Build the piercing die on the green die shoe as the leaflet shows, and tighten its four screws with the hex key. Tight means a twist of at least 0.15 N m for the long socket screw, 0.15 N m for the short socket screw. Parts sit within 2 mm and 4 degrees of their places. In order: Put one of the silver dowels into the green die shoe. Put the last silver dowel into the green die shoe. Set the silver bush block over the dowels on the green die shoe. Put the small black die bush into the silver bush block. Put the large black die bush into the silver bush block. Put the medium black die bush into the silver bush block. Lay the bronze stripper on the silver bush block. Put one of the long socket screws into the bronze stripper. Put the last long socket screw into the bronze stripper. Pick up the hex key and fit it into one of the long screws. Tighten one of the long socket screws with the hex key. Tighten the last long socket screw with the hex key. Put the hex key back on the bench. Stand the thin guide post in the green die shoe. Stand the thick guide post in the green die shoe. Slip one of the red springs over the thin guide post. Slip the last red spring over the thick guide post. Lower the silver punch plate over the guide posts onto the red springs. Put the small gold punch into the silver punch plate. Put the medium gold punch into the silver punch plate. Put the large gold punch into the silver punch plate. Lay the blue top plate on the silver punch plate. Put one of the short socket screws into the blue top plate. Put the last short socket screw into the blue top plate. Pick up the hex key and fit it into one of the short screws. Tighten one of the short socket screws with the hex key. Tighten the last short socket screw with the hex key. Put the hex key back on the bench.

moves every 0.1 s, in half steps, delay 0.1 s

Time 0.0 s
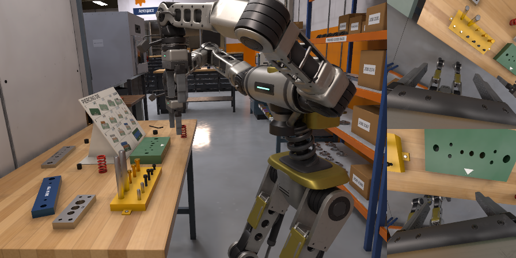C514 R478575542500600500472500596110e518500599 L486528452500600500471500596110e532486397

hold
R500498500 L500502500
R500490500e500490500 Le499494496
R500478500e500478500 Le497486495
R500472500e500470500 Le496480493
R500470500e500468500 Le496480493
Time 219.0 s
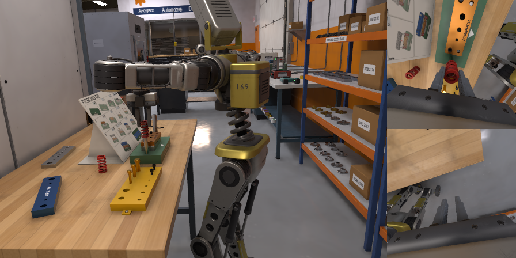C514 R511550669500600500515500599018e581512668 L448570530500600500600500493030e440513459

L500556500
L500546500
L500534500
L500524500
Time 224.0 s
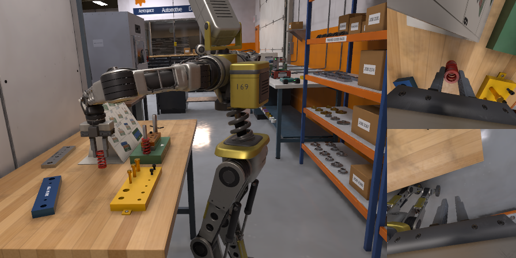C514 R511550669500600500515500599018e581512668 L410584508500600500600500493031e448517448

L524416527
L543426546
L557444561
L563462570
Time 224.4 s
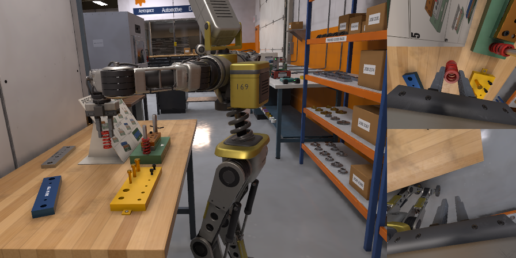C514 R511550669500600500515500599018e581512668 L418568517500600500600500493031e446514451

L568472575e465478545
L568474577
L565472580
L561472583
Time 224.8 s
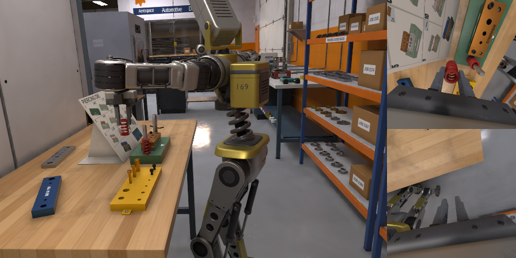C514 R511550669500600500515500599018e581512668 L432562534500600500600500493031e438509462

L556472586
L550472589e465468590
L543470593
L537468594
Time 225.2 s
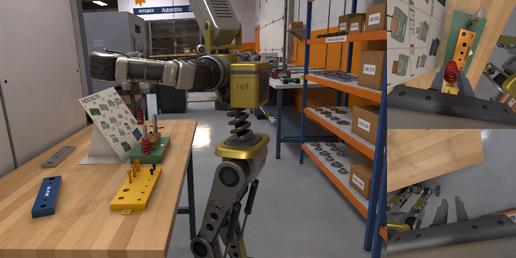C514 R511550669500600500515500599018e581512668 L444556553500600499600500493031e430503482

L531468595
L529470594
L526474589
L522484579e507482578
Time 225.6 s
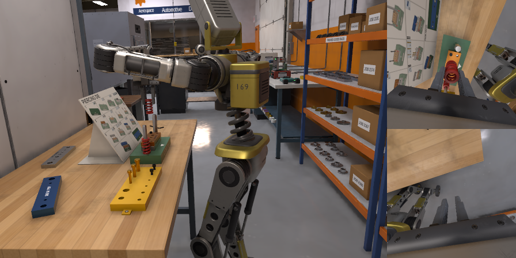C514 R511550669500600500515500599018e581512668 L450549573500600499600500493031e428498505

L513506550
L505524523
L499522506
hold
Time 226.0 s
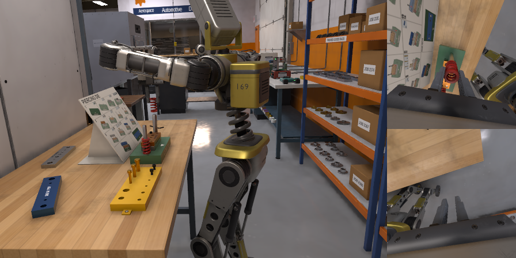C514 R511550669500600500515500599018e581512668 L452552580500600500600500493031e429499512

hold
hold
L500508498
L500516498
L500520500
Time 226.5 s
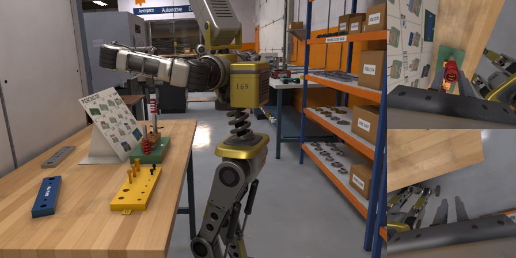C514 R511550669500600500515500599018e581512668 L452553580500600500600500493031e429500512

L500522500
L502532500
L500544500500502500500
L500556500
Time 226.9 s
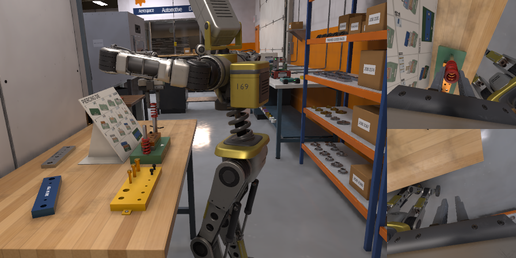C514 R511550669500600500515500599018e581512668 L452560580500600500600500493031e428503512

L500562500
L500564500e497528503
L500564500e499522506
L500558500e499522506
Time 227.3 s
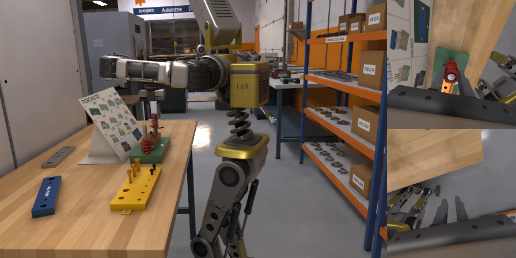C514 R511550669500600500515500599018e581512668 L452573580500600500600500492031e427510513

L500548500e499526506
L500534498
L500526498
L500512500
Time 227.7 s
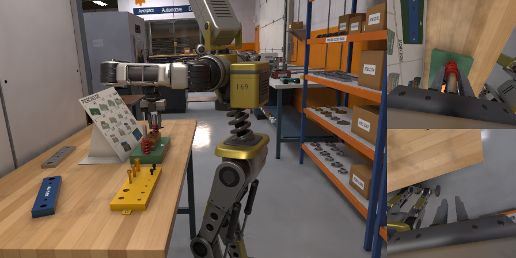C514 R511550669500600500515500599018e581512668 L452583580500600500600500492031e427514514

hold
hold
L500502500500500500512
hold
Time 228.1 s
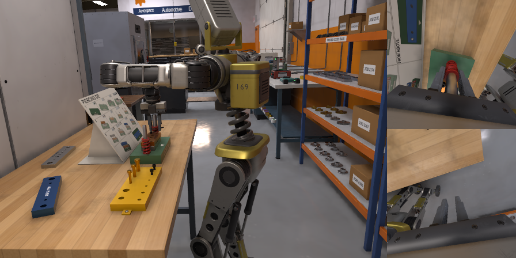C514 R511550669500600500515500599018e581512668 L452584580500600500600500493042e427514514

hold
hold
L500490500
L500472500
L500452500
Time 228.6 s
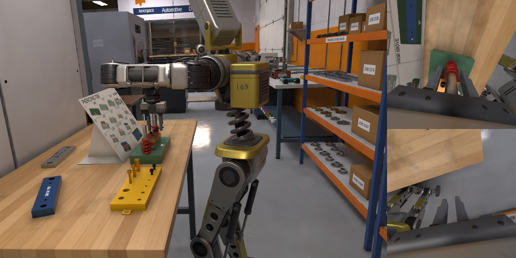C514 R511550669500600500515500599018e581512668 L452582580500600500600500493043e427513513

L500440500
L500432500
L500424500
L500428500e505460497
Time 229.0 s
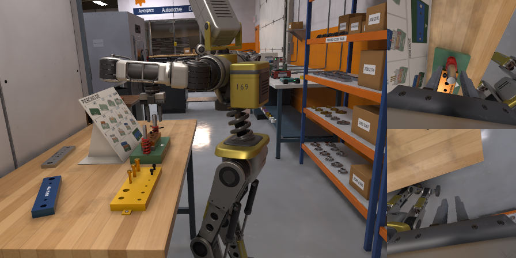C514 R511550669500600500515500599018e581512668 L452569580500600500600500492043e428506512

L500444500e506466499
L500464502
hold
L500498500
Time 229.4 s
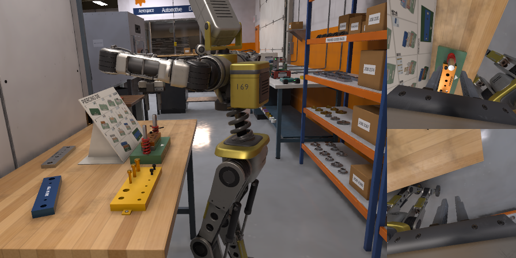C514 R511550669500600500515500599018e581512668 L452558580500600500600500493043e428501512

hold
hold
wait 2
B500500496
B500500488
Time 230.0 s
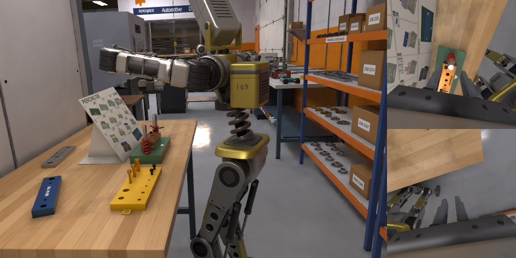C514 R511550669500600500515500599018e581512668 L452558580500600500600500492043e428502512

B500500479
B500500470
R502500500 B500500461
L500500502 B500500454
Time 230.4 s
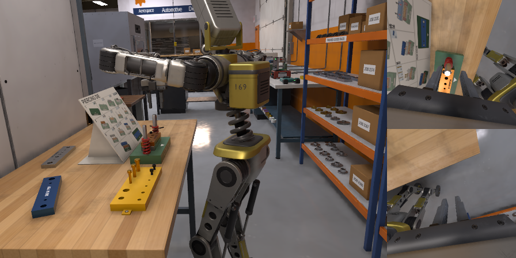C514 R522550671500600500524500597018e592512664 L455558588500600500599500484043e426502522

R502500502 B500500447
B500500440
B500500434
B500500430
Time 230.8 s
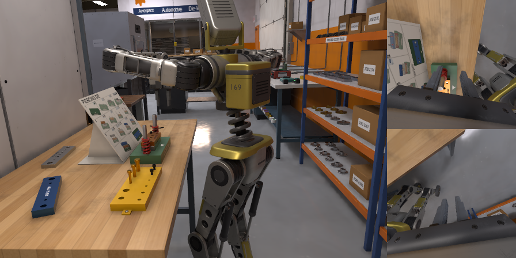C514 R545550672500600500540500591018e612512653 L464558602500600500594500466043e424502542

R502500500 B500500426
B500500422
B500500419
B500500418
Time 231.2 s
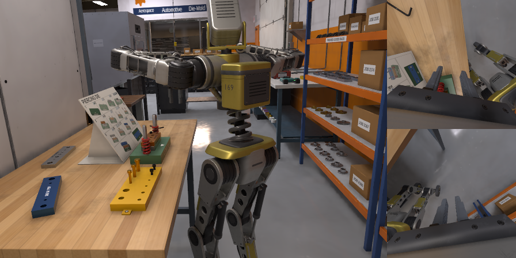C514 R574550667500600500561500580018e635512632 L480558617500600500584500446043e427502569

B500500418
B500500418
B500500419
B500500422
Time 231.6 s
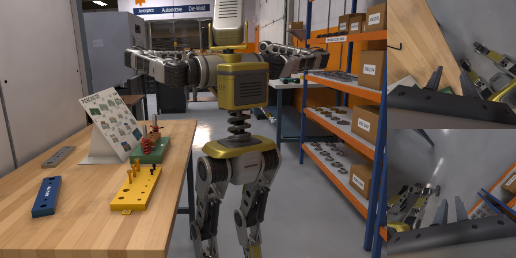C514 R603550654500600500578500562018e654512606 L500558629500600500568500427043e436502595

B500500426
B500500430
B500500435
B500500441
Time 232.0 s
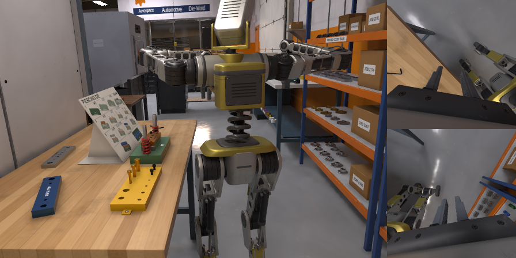C514 R625550638500600500590500544018e665512580 L519558636500600500551500414043e449502616

R498500500 B500500448
B500500455
B500500462
B500500471
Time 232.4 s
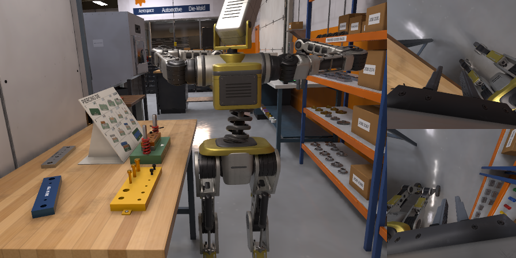C514 R637550625500600500595500531018e668512562 L532558638500600500538500408043e460502628

B500500480
R498500502 L498500500 B500500488
B498500495
B492500500
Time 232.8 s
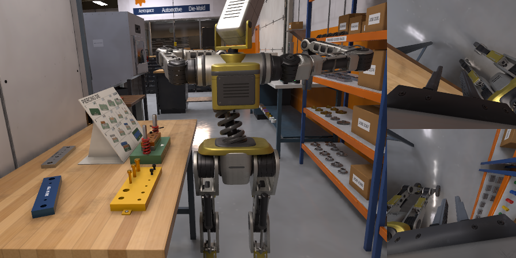C514 R641550621500600500596500527018e669512556 L535558638500600500534500406043e464502631

B482500501
B470500500
L499498496 B459500500
B451500500
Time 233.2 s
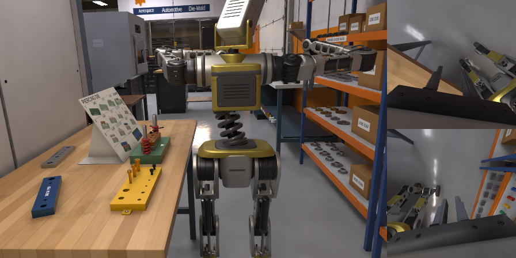C514 R640550609500600500596500527018e668512545 L534558626500600499534500406043e463502619

B444500500
B438500499
B435500499
B433500500
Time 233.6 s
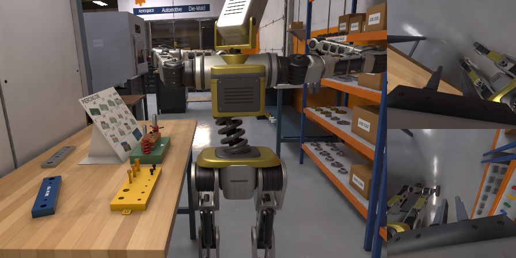C514 R638550583500600500596500527018e666512519 L533558600500600500534500406043e461502593

B433500500
B436500500
B440500500
B445500500
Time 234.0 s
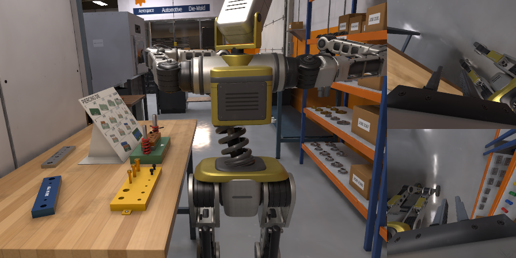C514 R636550555500600500596500527018e664512491 L530558572500600500534500406043e459502565

B452500500
B462500500
B472500500
B482500500
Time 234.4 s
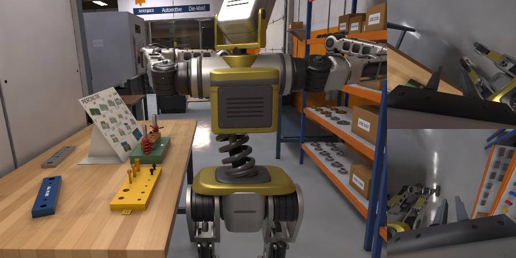C514 R634550537500600500596500527018e663512473 L529558554500600500534500406043e457502548

B492500501
B499500511
B501500528
R497500503 B501500544
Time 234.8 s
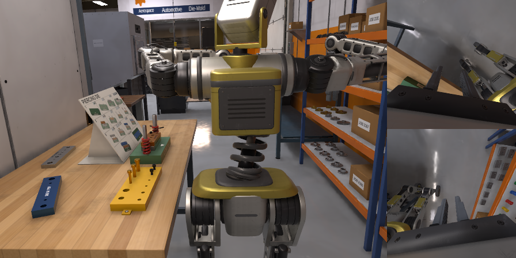C514 R632550540500600500595500531018e662512476 L526558553500600500538500407043e454502543

R496498501 L498500498 B500500550
L498500498 B499500546
B499500532
B501500514
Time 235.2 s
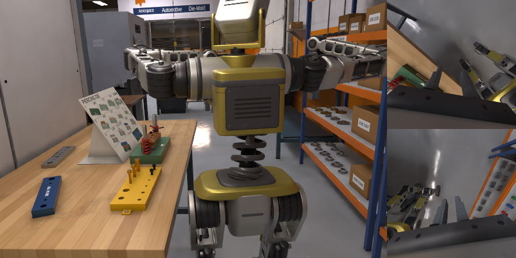C514 R620550552500600500590500543018e659512494 L513558551500600500550500413043e443502532

R504500499 L502500502 B511500502
L502500502 B526500498
B541500499
B548500500
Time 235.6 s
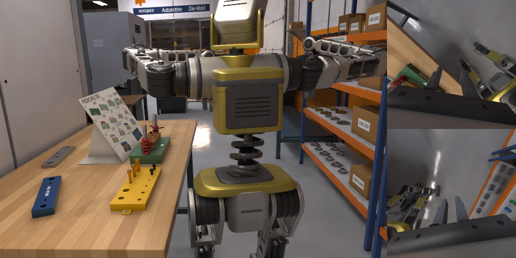C514 R619550561500600500590500543018e658512503 L512558560500600500550500413043e443502541

R498502502 B545500500
B534500500
B518500500
hold
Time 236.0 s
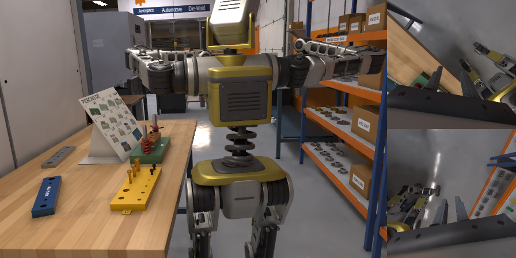C514 R617550578500600500590500543018e656512519 L511558576500600499550499413043e441502557

hold
hold
hold
hold
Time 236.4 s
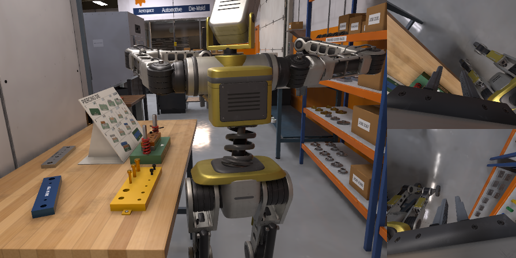C514 R617550576500600500590500543018e656512518 L511558575500600500550500413043e441502556

hold
L487494497500492500532
L472488494500484500500
L457480491498474500500
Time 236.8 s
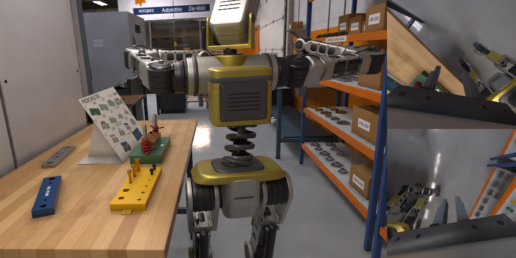C514 R617550577500600500590500543018e656512518 L508557575500600500555500416075e438501555

L446476489498468502500
L440472489498464502500
L438470489498464502500
L438472487498462502500
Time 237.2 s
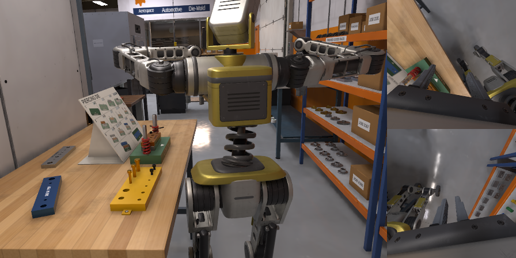C514 R617550577500600500590500543018e656512518 L495551572499600499574500433075e429499548

L438474487498462500500
L436474488496462501500e457488454
L436474490497462503500
L436474490498462502500
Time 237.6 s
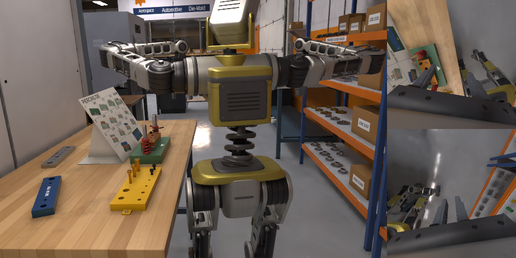C514 R617550577500600500590500543018e656512518 L482545570499600497590500457075e419497538

L436474490498464500500
L434474488498464500500
L434476488496462501500
L434476490496462501500
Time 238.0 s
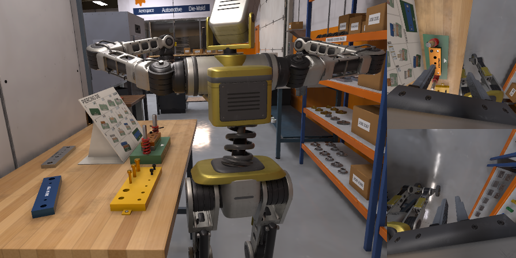C514 R617550576500600500590500543018e656512518 L468540567500600495599499484075e411498527

L432478490498462500500
L432478488498462500500
L432478488496464501500
L432480490496464501500
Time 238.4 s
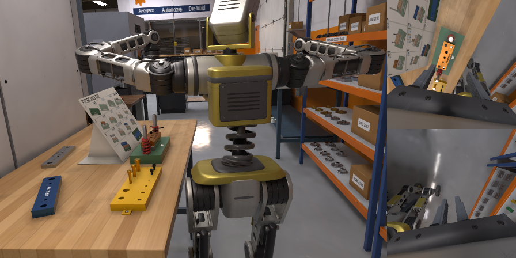C514 R617550576500600500590500543018e656512518 L453535565502600493599499512075e405500517

L432480490498462500500
L432482490498462500500e487504460
L432482490498462500500
L432484490498462500500
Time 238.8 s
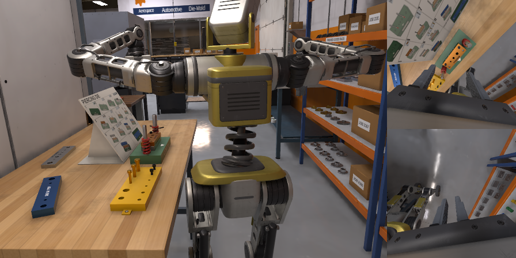C514 R617550576500600500590500543018e656512518 L438531563504600492592499540075e402502509

L435486492498462500500
L435488492498464500500e495496468
L435488492498464500500e497486466
L435490492498462498500e497488468
